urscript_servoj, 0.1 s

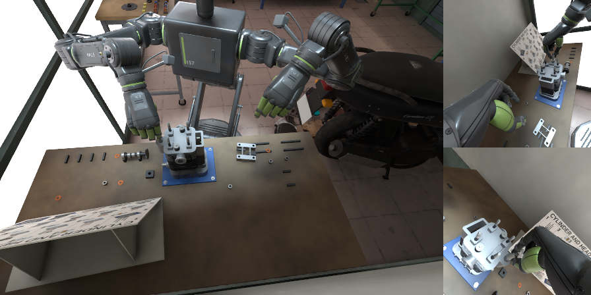R joints 98 25 -72 96 77 -80 36, 509 -9 1012, 1 -1 -100, 82 58 0, 0, tips 12 37 125, 19 54 126, 7 45 69, -10 41 63, -21 40 56. L joints 96 71 -52 109 105 -91 29, 404 273 1090, -8 -24 -97, -94 34 -1, 17, tips 15 -24 125, 15 -69 125, 6 -43 75, -10 -40 66, -21 -39 60. Torso joints 297. Base. Camera 822 247 1498, -54 -10 -83, -24 97 3
servoj([1.7129, 0.4413, -1.2587, 1.6679, 1.3502, -1.4024, 0.6197]) # right
rq_move(255) # right
set_thumb([0.012, 0.037, 0.125]) # right
set_index([0.019, 0.054, 0.126]) # right
set_middle([0.007, 0.045, 0.069]) # right
set_ring([-0.010, 0.041, 0.063]) # right
set_little([-0.021, 0.040, 0.056]) # right
servoj([1.6786, 1.2333, -0.9052, 1.8984, 1.8279, -1.5796, 0.5105]) # left
rq_move(209) # left
set_thumb([0.015, -0.024, 0.125]) # left
set_index([0.015, -0.069, 0.125]) # left
set_middle([0.006, -0.043, 0.075]) # left
set_ring([-0.010, -0.040, 0.066]) # left
set_little([-0.021, -0.039, 0.060]) # left
set_torso([0.297])
set_base([0.000, 0.000, 0.0000])

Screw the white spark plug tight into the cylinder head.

servoj([1.7135, 0.4390, -1.2587, 1.6697, 1.3510, -1.4024, 0.6231]) # right
set_thumb([0.008, 0.033, 0.125]) # right
set_index([0.022, 0.058, 0.126]) # right
set_middle([0.007, 0.045, 0.068]) # right
set_thumb([0.014, -0.025, 0.124]) # left
set_little([-0.022, -0.039, 0.059]) # left
